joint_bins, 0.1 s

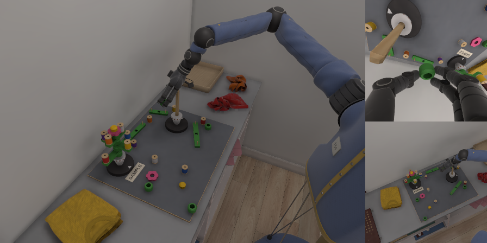R joints 115 62 -112 110 -60 -4 44, 839 -371 233, 48 17 -86, -12 98 13, 28, tips 0 -26 176, 15 28 178, -15 21 176. Torso joints 624. Base. Camera 595 651 987, 10 -75 -65, -98 -17 4

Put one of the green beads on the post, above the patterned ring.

134 132 129 129 123 132 127 22 128 128 128 128 128 128 128 128 128 129 128 128 128
